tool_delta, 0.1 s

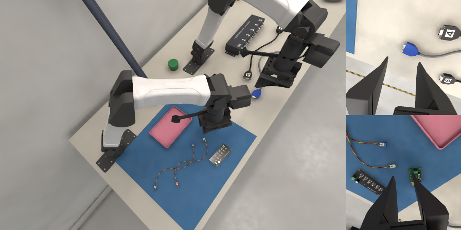R 21 637 241, 2 100 -1, -25 2 97, 32. L 250 590 411, -7 99 -10, 51 13 85, 54. Camera 701, -13 89 43, 99 15 0

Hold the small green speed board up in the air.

R545471487500500478493 L522452510507505486493
